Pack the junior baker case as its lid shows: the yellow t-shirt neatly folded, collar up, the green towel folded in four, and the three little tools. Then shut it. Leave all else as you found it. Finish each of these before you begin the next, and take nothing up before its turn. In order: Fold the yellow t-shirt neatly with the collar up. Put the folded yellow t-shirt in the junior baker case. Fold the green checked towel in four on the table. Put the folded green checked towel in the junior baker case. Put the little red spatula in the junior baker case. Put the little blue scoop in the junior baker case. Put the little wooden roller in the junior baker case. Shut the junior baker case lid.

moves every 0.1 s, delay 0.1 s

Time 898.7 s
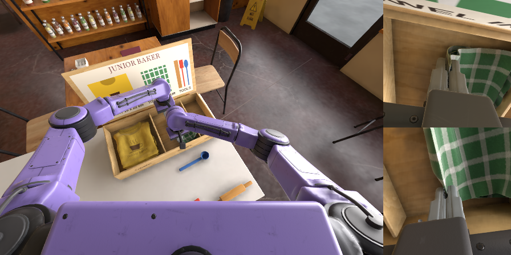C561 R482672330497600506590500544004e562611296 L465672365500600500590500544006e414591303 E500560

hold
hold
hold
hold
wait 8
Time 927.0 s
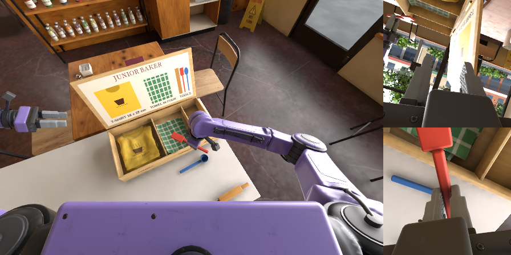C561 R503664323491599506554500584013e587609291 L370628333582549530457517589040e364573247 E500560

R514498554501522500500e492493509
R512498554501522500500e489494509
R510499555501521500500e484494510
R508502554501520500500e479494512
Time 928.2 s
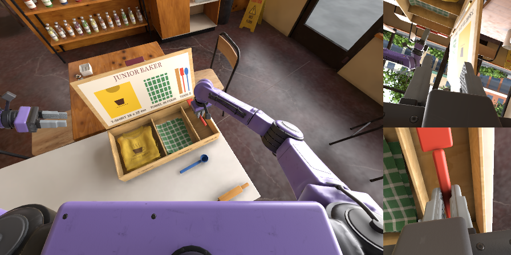C561 R509669365496599510590500544013e569605299 L370628333582549530457517589040e364573247 E500560

hold
R499504500
R500509500
R500514499
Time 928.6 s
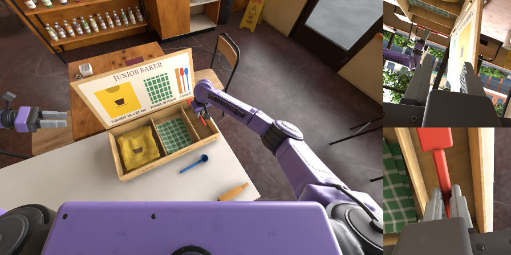C561 R509670365496599510590499544013e569605299 L370628333582549530457517589040e364573247 E500560

R500518499
R501522500
R501524500e493509496
R501524500e492510495
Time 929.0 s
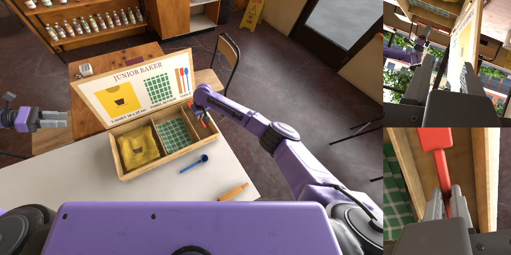C561 R509677365496599510590499544013e567607298 L370628333582550530457517589040e364573247 E500560

R500524500
R500523500
R501522500
R500517500
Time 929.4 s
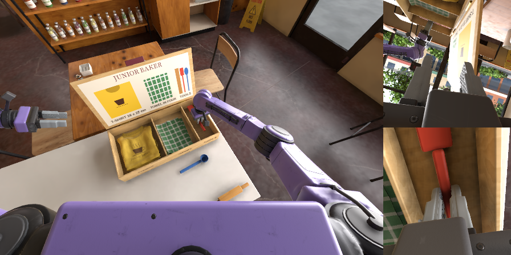C561 R509686365496599510590500544013e563609297 L370628333582550530457517589040e364573247 E500560

R500513500
hold
R500503500
hold
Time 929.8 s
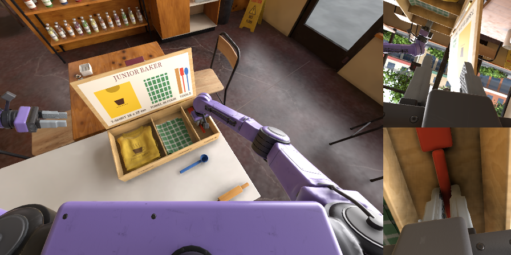C561 R509689365496599510590499544013e562610297 L370628333582549530457517589040e364573247 E500560

hold
hold
R500501500
R500502500
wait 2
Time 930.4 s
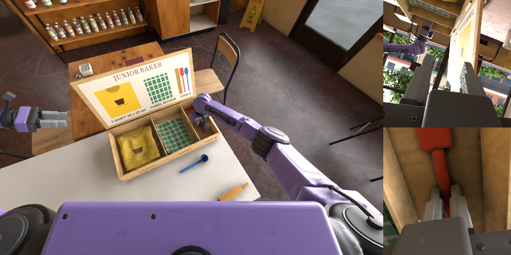C561 R509690365496599510590499544013e561610297 L370628333582549530457517589040e364573247 E500560

hold
hold
R500501500500500501514
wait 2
R501500500
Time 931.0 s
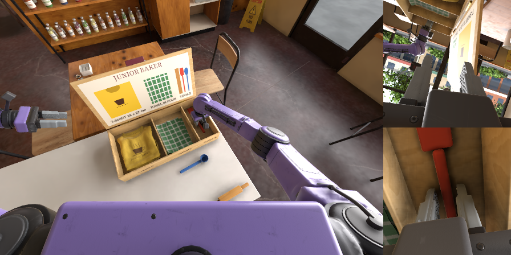C561 R509690365495599510590500544027e561610297 L370628333582549530457517589040e364573247 E500560

hold
hold
hold
R500491500
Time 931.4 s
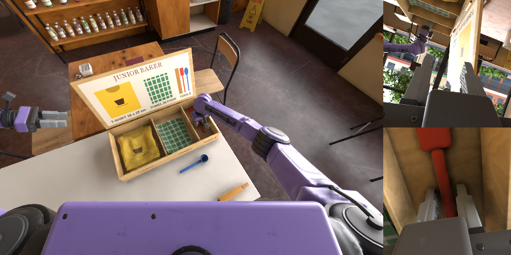C561 R509690365495599510590500544027e561610297 L370628333582549530457517589040e364573247 E500560

R500481499e509498501
R501468498e515496502
R502461496500501500500e519493503
R503454490500506499500e524491503
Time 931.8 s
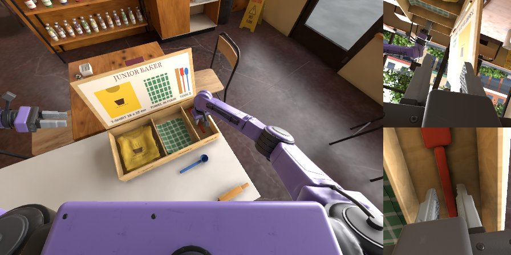C561 R509681364495599510590500544027e567609297 L370628333582549530457517589040e364573247 E500560

R503451483499512499500e526490502
R503461475498517499500
R503475471497520500500
R501490469497521500500
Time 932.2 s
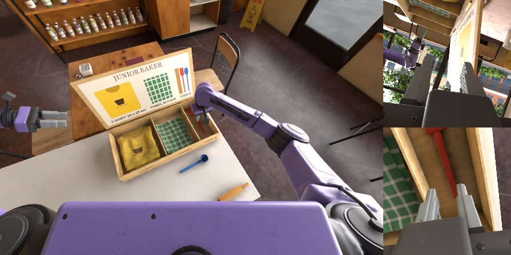C561 R510666357497599510596500527027e576606297 L370628333582549530457517589040e364573247 E500560

R500497468497522500500e513504494
R498500468498522500500e510506493
R497501467498522500500e509506493
R496500467498521500500e508503495
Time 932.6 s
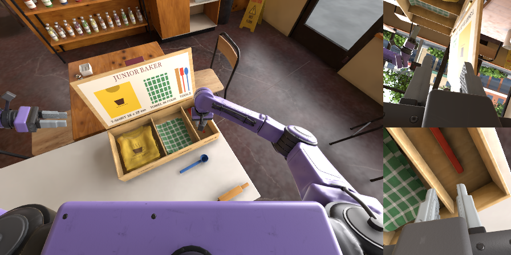C561 R510665346500600508600500500027e580607295 L370628333582549530457517589040e364573247 E500560

R495501467498521500500e507503496
R495500468498521500500e506503496
R494501468498521501500e505503496
R494500467498521501500e504503496
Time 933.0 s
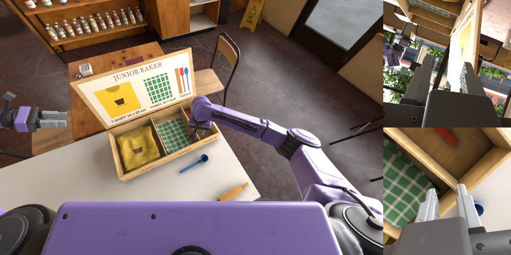C561 R508665334501600506597501474027e583608293 L370628333582549530457517589040e364573247 E500560

R494501467498521501500e503503497
R494501468498521500500e502503497
R495502469498521500500e502503497
R494505470498522501500e502504496
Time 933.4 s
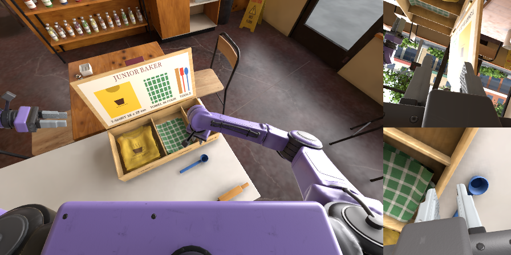C561 R505666322502600504586501449027e584609292 L370628333582549530457517589040e364573247 E500560

R495511470499522501500e502507494
R495517470499521501500e501511491
R495522470499521501500e500513489
R495524472499520501500e500514488
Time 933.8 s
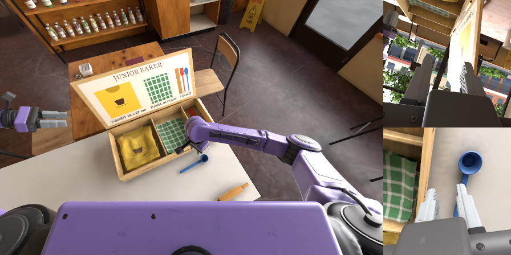C561 R504671312501600502570501428027e584613289 L370628333582549530457517589040e364573247 E500560

R495524474499518502500e499518485
R495521478499515502500e495535468
R496516483499512501500e489547452
R499510490e489538458
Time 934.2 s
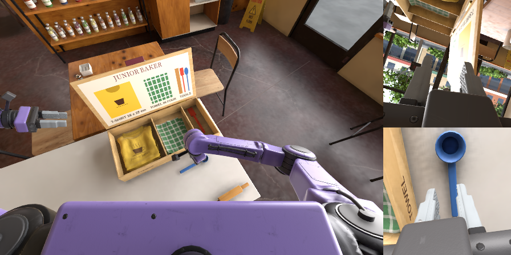C561 R501678303500600501554501416027e582623279 L370628333582549530457517589040e364573247 E500560

hold
hold
hold
hold
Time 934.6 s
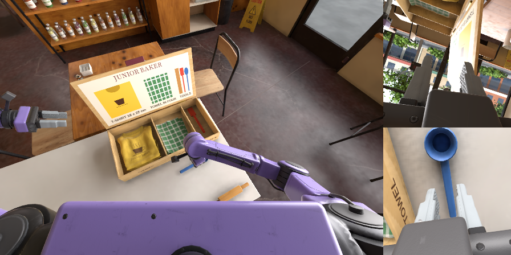C561 R502680303500600501552500414027e581628274 L370628333582549530457517589040e364573247 E500560

R500503500
R500506499
R500510500
R500513500
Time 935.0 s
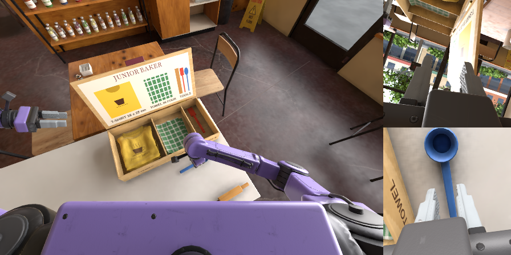C561 R502682303500600501552500414027e580628274 L370628333582549530457517589040e364573247 E500560

R500516501e499504495
R500517500e498504494
R500516500e498504495
R500515500e499502496
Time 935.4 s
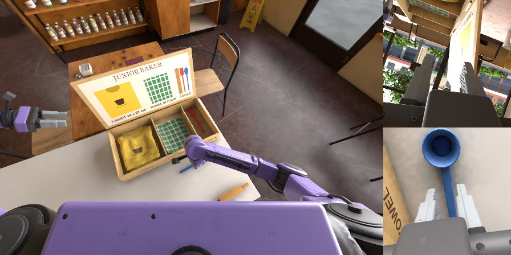C561 R502688303500600501552500414027e580630272 L370628333582549530457517589040e364573247 E500560

R500513500
R500510500
hold
hold
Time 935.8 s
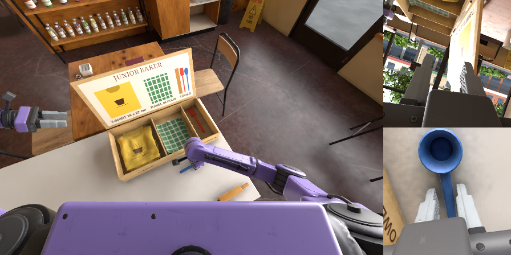C561 R502692303500600501552500415027e579630271 L370628333582549530457517589040e364573247 E500560

hold
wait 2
R500500501500501500494
hold
hold
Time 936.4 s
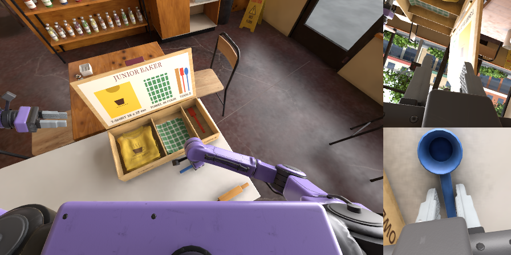C561 R502692303500600501551500414021e579630271 L370628333582549530457517589040e364573247 E500560

R501500500500500500494
hold
R500500500500500500495
hold
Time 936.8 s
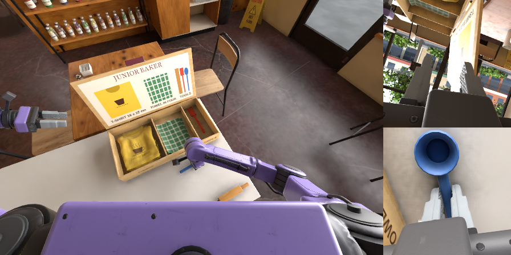C561 R502692303500600501551500414014e579630271 L370628333582549530457517589040e364573247 E500560

R500500500500500500496
hold
R501500499500500500496
R500500499500500500504
hold
R500500500
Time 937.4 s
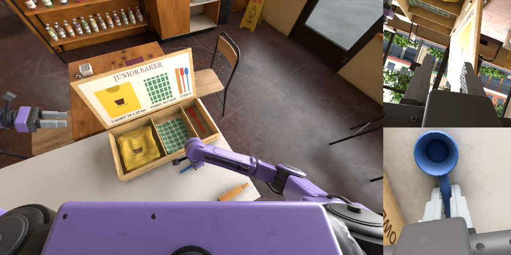C561 R502692303500600501551500414013e579630271 L370628333582549530457517589040e364573247 E500560

hold
R500498500
R500495500500499500500
R500490500
R501487500500498500500
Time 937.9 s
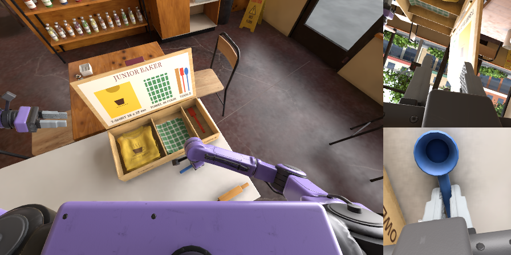C561 R502690303500600501552500414013e580630272 L370628333582549530457517589040e364573247 E500560

R501484500e503499501
R501483499500498500500e502499501
R501484499e502499501
R501487499500498500500
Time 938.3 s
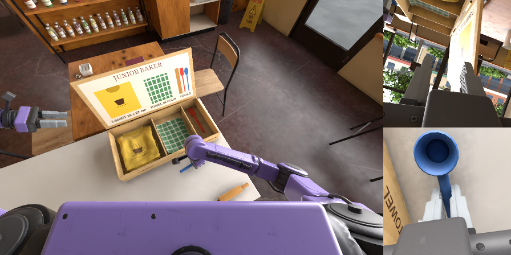C561 R502684303500600501554501416013e581629273 L370628333582549530457517589040e364573247 E500560

R501491500
hold
hold
hold
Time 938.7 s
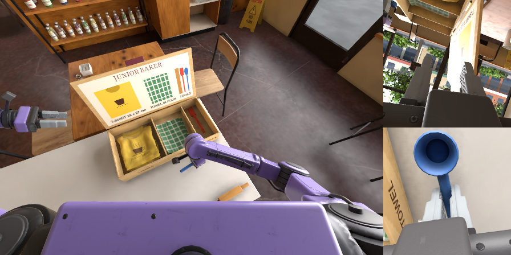C561 R502682303500600501555501416013e581628273 L370628333582549530457517589040e364573247 E500560

R501489502500497500500
R504477503500494500500
R506467507500489500500e506490511
R509466510500485499500e506489512
R510473514499482499500e505490511
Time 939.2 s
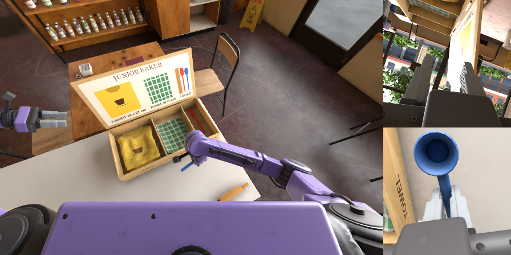C561 R504674304500600501562501421013e583625276 L370628333582549530457517589040e364573247 E500560

R510482517500480499500e505490510
R510489521499479499500e503492509
R509492525500478499500e501492509
R509494528500478498500e499493509
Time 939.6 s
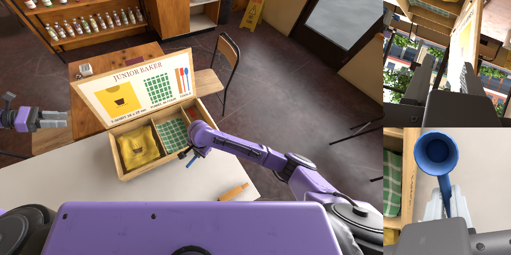C561 R507667311501600501580500439013e584622280 L370628333582549530457517589040e364573247 E500560

R508494530500478499500e497493509
R508496532500478499500e496494509
R508496534501478499500e495494510
R508497534501478499500e494494510
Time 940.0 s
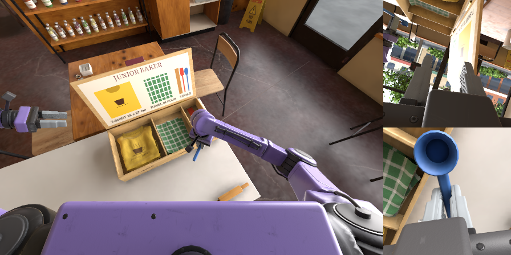C561 R510665322502600501593498464013e583620283 L370628333582549530457517589040e364573247 E500560

R508498535501478499500e493494509
R507498535500478499500e491494509
R507500534500478498500e490494510
R508501535500478498500e490494510
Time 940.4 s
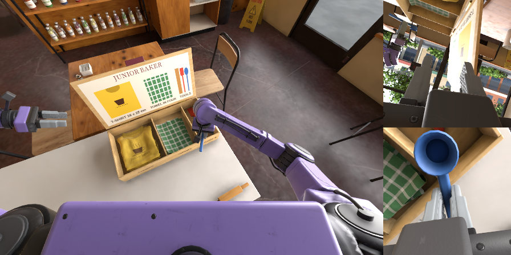C561 R513665334503600501600497491013e580618287 L370628333582550530457517589040e364573247 E500560

R508503535500478498500e488494510
R508504537500478498500e487493510
R507505537500478498500e485492511
R506506537501479499500e484492511
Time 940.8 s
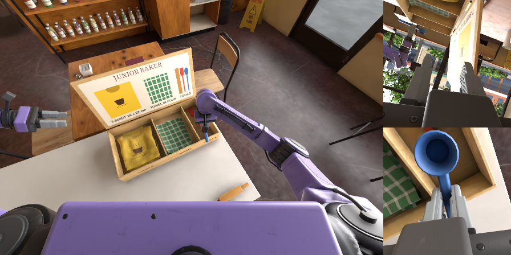C561 R516666347505600501598495518013e575615291 L370627333582550530457517589040e364573247 E500560

R505507535501481499500e484491510
R504506529501484499500e485492509
R504505522501488499500
R503503513501493499500
